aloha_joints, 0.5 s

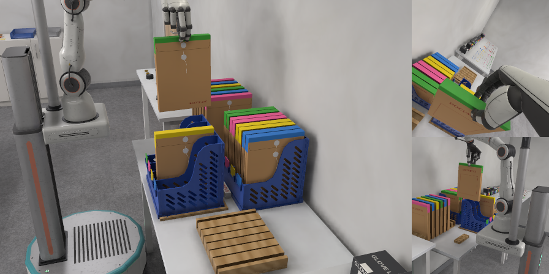R joints 17 1 76 -69 109 35, 509 -257 647, 3 1 -100, 0 -100 -1, 25, tips 21 41 176, 34 87 178, 9 87 178, -15 61 79, -31 59 72. Torso joints 593. Base. Camera 111 -1868 958, 27 87 -42, 96 -30 0
[0.291, 0.021, 1.318, -1.212, 1.902, 0.606, 0.18, 0.021, 0.041, 0.176, 0.034, 0.087, 0.178, 0.009, 0.087, 0.178, -0.015, 0.061, 0.079, -0.031, 0.059, 0.072, 0.593, 0.000, 0.000, 0.000]

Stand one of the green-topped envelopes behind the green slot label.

[0.416, -0.081, 1.440, -1.160, 1.802, 0.577, 0.07, 0.023, 0.061, 0.171, 0.032, 0.078, 0.175, 0.009, 0.077, 0.174, -0.015, 0.062, 0.079, -0.031, 0.059, 0.072, 0.593, 0.000, 0.000, 0.000]
